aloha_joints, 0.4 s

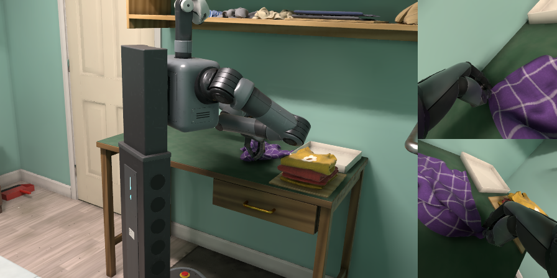R joints 49 37 -88 129 20 -113 131, 392 -34 52, 1 0 -100, 84 -54 1, 0, tips 16 44 121, 24 57 125, 6 57 125, -13 50 121. L joints 61 59 -90 92 34 -46 85, 659 232 15, 1 0 -100, -99 -14 -1, 0, tips 17 -47 120, 25 -58 124, 6 -57 123, -13 -54 121. Torso joints 658. Base. Camera -755 -1310 637, 55 78 -29, 82 -57 3
[1.066, 1.036, -1.568, 1.609, 0.591, -0.802, 1.490, 0.00, 0.017, -0.047, 0.120, 0.025, -0.058, 0.124, 0.006, -0.057, 0.123, -0.013, -0.054, 0.121, 0.863, 0.645, -1.538, 2.259, 0.357, -1.975, 2.294, 0.00, 0.016, 0.044, 0.121, 0.024, 0.057, 0.125, 0.006, 0.057, 0.125, -0.013, 0.050, 0.121, 0.658, 0.000, 0.000, 0.000]

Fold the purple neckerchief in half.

[1.071, 1.052, -1.565, 1.630, 0.601, -0.811, 1.482, 0.00, 0.020, -0.065, 0.110, 0.024, -0.043, 0.118, 0.006, -0.051, 0.121, -0.013, -0.054, 0.121, 0.861, 0.645, -1.541, 2.260, 0.353, -1.975, 2.296, 0.00, 0.018, 0.043, 0.119, 0.024, 0.057, 0.122, 0.006, 0.061, 0.123, -0.014, 0.062, 0.122, 0.658, 0.000, 0.000, 0.000]
